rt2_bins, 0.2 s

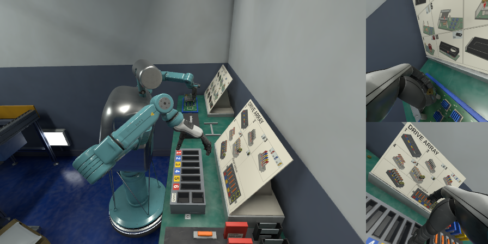R 339 -419 241, 0 0 -100, 94 -35 0, 96, tips 15 -12 123, 21 106 124, 4 106 125. L 542 470 66, 0 0 -100, -45 -89 0, 15, tips 16 -30 124, 24 -60 126, 6 -61 125. Base. Camera 221 -966 701, 13 85 -52, 99 -17 -3

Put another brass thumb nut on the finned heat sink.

0 128 128 128 128 128 128 0 128 128 128 128 128 128 128 128 128 128 128 127 128 128 108 254 128 126 128 128 129 128 128 129 127 128 128 128
